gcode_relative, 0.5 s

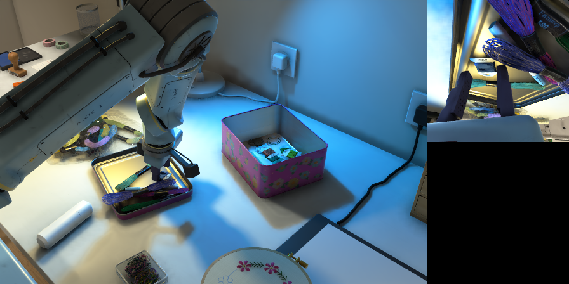R 537 167 22, 3 22 -98, -93 -36 -11, 37. Camera 68 -512 684, 56 59 -58, 72 -70 -2

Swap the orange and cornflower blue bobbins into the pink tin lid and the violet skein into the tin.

G91 G1 X-2.8 Y-3.6 Z17.9 A-1.3 B-1.8 C3.0 S24.9
